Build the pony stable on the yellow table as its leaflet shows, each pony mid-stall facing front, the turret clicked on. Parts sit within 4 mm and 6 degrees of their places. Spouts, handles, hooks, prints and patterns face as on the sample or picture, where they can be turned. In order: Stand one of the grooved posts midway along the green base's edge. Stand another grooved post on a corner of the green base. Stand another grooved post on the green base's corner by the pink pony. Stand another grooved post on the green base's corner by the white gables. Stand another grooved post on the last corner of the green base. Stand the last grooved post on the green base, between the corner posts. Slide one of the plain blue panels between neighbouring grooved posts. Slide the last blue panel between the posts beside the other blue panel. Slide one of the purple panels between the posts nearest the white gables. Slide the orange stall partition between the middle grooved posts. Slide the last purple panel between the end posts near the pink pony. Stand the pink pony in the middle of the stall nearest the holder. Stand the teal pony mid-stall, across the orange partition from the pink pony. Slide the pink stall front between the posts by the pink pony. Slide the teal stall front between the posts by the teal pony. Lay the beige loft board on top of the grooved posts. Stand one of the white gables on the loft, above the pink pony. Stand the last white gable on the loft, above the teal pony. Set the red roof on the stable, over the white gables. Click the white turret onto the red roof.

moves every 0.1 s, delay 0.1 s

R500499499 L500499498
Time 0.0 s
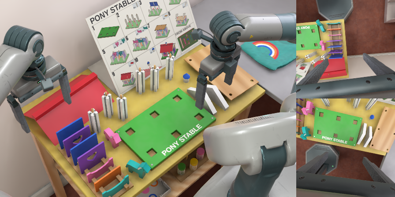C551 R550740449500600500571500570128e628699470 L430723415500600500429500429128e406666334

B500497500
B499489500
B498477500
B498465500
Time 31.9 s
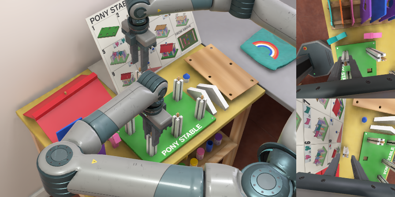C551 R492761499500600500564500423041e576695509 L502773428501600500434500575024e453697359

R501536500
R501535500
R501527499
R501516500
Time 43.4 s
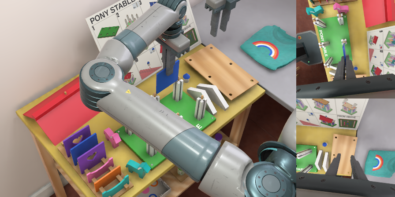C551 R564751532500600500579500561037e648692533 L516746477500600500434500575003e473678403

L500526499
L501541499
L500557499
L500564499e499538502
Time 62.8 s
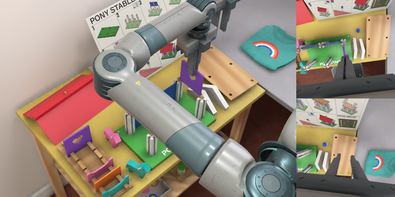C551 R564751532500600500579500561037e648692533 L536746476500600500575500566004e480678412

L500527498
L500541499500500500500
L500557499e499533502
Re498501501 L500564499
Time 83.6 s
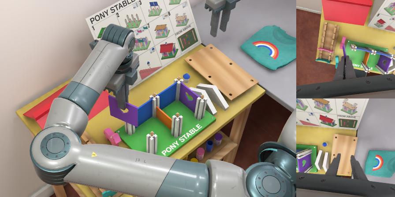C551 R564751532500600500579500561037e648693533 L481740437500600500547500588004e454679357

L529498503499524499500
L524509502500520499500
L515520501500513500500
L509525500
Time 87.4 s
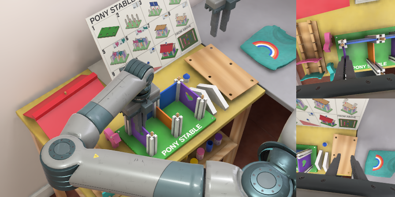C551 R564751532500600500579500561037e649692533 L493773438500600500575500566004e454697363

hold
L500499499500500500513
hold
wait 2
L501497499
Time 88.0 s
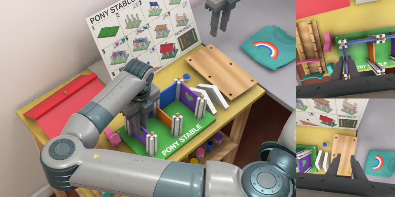C551 R564751532500600500579500561037e649692533 L493773438500600500575500566017e454697363

L501489499
L498477499500501500500
L488461500500502500500
L474453501500503500500
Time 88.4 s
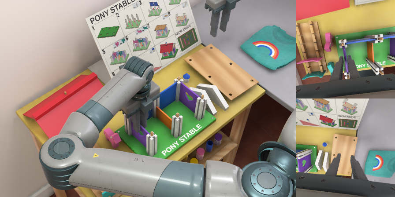C551 R564751532500600500579500561037e649692533 L493769438500600500575500566017e454696363

L455462502500503500500
L441482503500504500500
L441513503500504500500
L450537503500504500520e499517494
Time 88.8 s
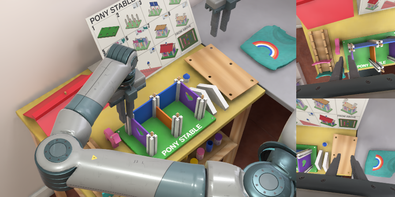C551 R564751532500600500579500561037e649692533 L482759439500600500577500563017e453690359

L468546501500504501500e500522498
L483542500
L493527499
hold
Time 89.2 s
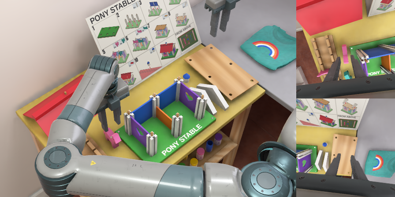C551 R564751532500600500579500561037e649692533 L469771440500600500580500560037e453696357

hold
hold
hold
hold
hold
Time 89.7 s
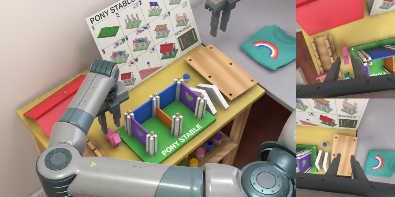C551 R564751532500600500579500561037e649692533 L469774440500600500580500560037e453698357

hold
L501508499
L501517499
L501532499
L500542499501500499500
L500540499
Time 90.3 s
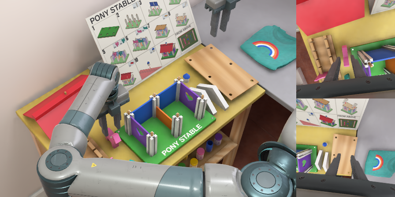C551 R564751532500600500579500561037e649692533 L469778440500600500580500560037e453700357

L500532499
L501519499
hold
hold
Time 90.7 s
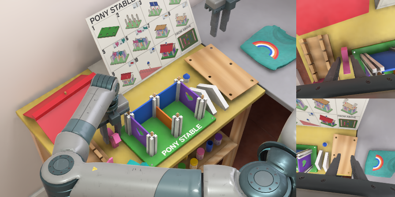C551 R564751532500600500579500561037e649692533 L469789440501600500580499560037e454706357

L501500499500500500463
hold
hold
L500499499
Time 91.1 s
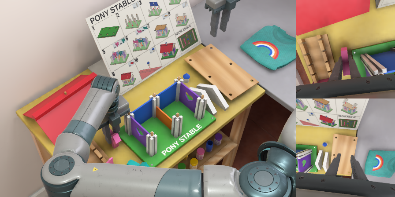C551 R564751532500600500579500561037e649692533 L469790440501600500580499560020e454707357

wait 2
L500491499
L500480499
L500461499e498479501
L501445499e497469499
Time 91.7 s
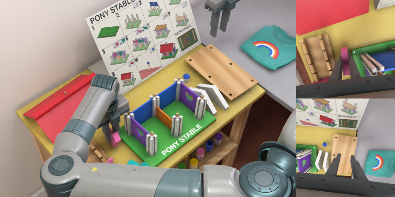C551 R564751532500600500579500561037e649692533 L469787440501600500580499560020e454706357

L504433500500499500500
L509429501
L518430503499498500500
L529434506499498500500
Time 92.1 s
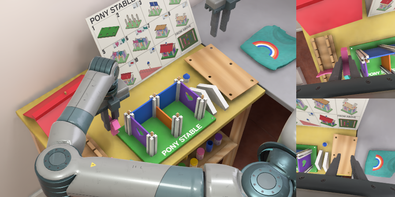C551 R564751532500600500579500561037e649692533 L470768440500600501580499560020e453696356

L542442508499497500500
L552452510e506473527
L561465512500497500500e508478533
L564480513e510484538
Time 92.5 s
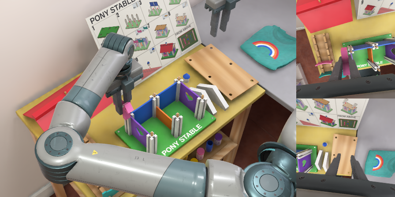C551 R564751532500600500579500561037e649692533 L482750443500600500578500563020e454687361

L560505512500497500500
L551529510
L535550506500498499500
L521563503500498499500
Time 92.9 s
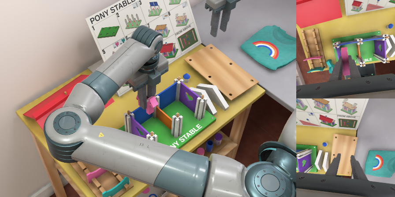C551 R564751532500600500579500561037e649692533 L500752447500600500576500565020e457684372

L510569501
L505569499
L502558499e502533502
L501544499e502525501
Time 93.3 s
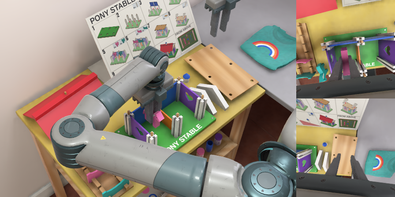C551 R564751532500600500579500561037e649692533 L504773448501600499575500566020e458696376

L500526499
hold
hold
hold
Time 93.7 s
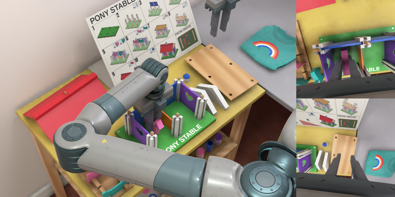C551 R564751532500600500579500561037e649692533 L504782448501600500575500566020e458703377

hold
L500503499
L500507499
L500510499
L500510499
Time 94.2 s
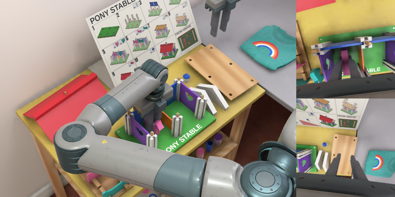C551 R564751532500600500579500561037e649692533 L504783448501600500575500566020e458703377

L500507499
hold
hold
hold
L500501499500500500513
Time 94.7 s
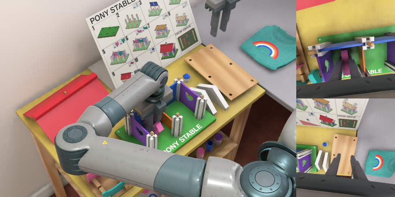C551 R564751532500600500579500561037e649692533 L504785448500600500575500566020e459705377

hold
hold
hold
L501494499
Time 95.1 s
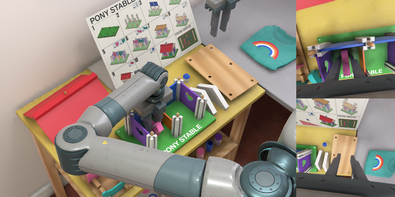C551 R564751532500600500579500561037e649692533 L504786448500600500575500566033e459705377

L501485499
L500470499
L500453499
L498441494500498500500
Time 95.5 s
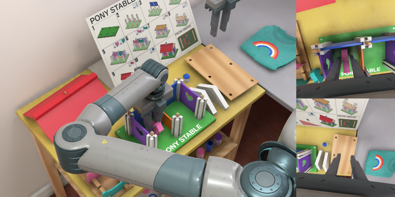C551 R564751532500600500579500561037e649692533 L504781448500600500575500566033e459703377

L495438484500495500500
Re498501501 L491445469500492500500e491467471
L485459452500489500500e488473453
L481472440500487500504e487481439
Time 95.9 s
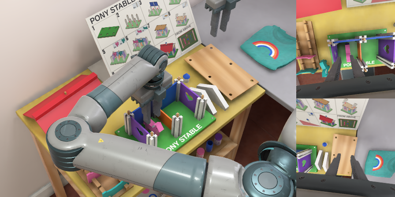C551 R564751532500600500579500561037e649692533 L502763443500600500572500570033e457693373

L479481432499485500500
L478488430499485500500
L478495430499484500500
L482513441500487500500
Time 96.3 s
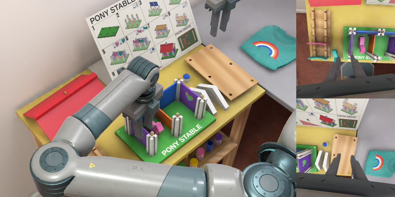C551 R564751532500600500579500561037e649693533 L495757423500600501560500580037e453688352

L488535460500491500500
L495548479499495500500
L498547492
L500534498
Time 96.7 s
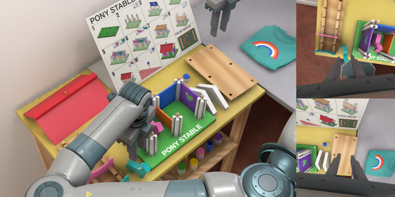C551 R564751532500600500579500561037e648693533 L491767411500600500552500586037e452693335

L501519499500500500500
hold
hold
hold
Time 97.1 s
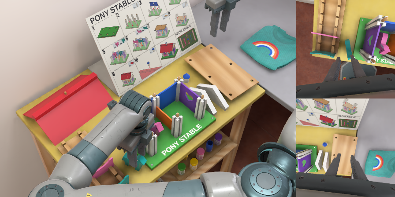C551 R564751532500600500579500561037e648693533 L491774410500600500552500586037e452698335

hold
L497499506500499500500
L494499512500498500500
L491499518
L491499520500498500500e499498516
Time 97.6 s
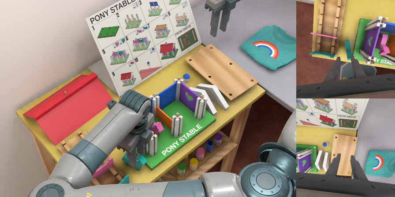C551 R564751532500600500579500561037e648693533 L490774412500600500551500586037e452698336

L493499515e500498514
Le500498509
hold
hold
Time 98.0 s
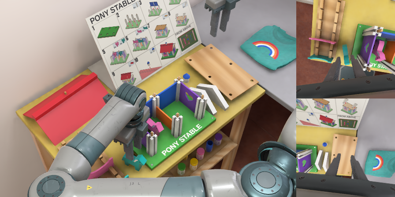C551 R564751532500600500579500561037e648692533 L488774417500600500550500587037e452698340

hold
hold
L500508500
L500517500
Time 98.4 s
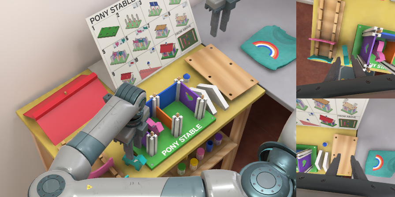C551 R564751532500600500579500561037e648692533 L488774417500600500549500587037e452698341

L500532499
L501541499501499500500
L501540499
L501532500
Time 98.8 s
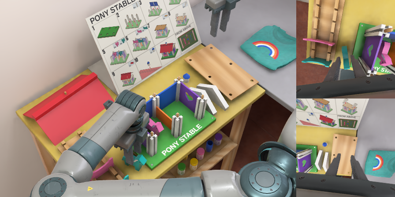C551 R564751532500600500579500561037e648692533 L488783417500600500549500587037e452702341

L500519500
hold
hold
L501500499500500500463
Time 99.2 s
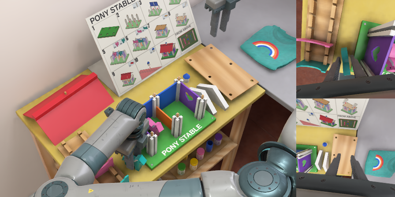C551 R564751532500600500579500561037e648692533 L488790417500600501549499587037e453707341

hold
hold
hold
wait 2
L501490499500501500500
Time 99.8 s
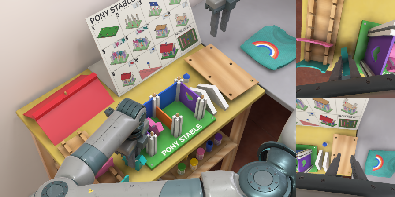C551 R564751532500600500579500561037e648692533 L488790417500600500549500587020e453707341

L501479500
L501460501500503500500e498477503
L502445502500504500500e497468502
L505433505500505500500
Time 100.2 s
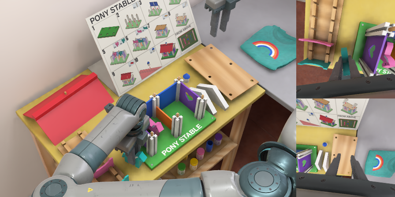C551 R564751532500600500579500561037e648692533 L488783417500600500550499587020e453704341

L508428508500506500500
L512427513500506500500
L516429519499506500500
L522434527499506500500
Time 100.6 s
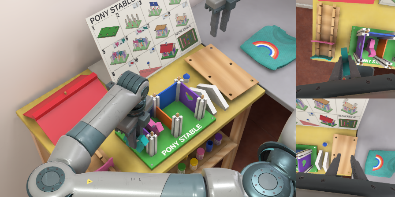C551 R564751532500600500579500561037e648692533 L490762420500600501555499583020e452693343

L527441535499506500500e506464548
L534453543500506500500e510469558
L539465550500506500500e514473565
L543479555500506500500
